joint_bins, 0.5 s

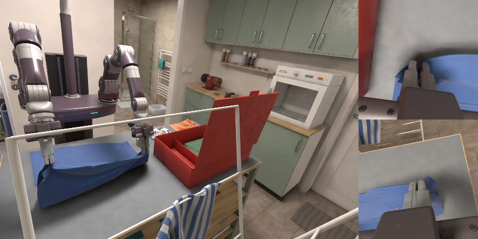R joints -1 24 17 95 -4 9 5, 599 -183 1061, 58 0 -81, -1 -100 0, 2. L joints 0 30 23 91 1 14 -1, 561 190 969, 38 0 -93, 1 -100 1, 9. Torso joints 746. Base. Camera 1213 -195 1462, -70 61 -38, 61 78 13

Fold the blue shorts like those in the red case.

128 93 128 157 131 133 124 0 127 106 132 149 125 119 131 12 128 128 128 128
